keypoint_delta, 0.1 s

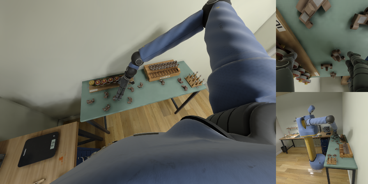R -177 691 467, -50 87 -4, 4 -2 -100, 152, tips 0 -91 176, 15 90 178, -15 89 178. Base. Head -16 57. Camera 1532, 0 84 54, 100 0 0

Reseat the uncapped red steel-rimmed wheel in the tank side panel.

R502501502502504491501497501t500502502i500500499m500500500 B500500500
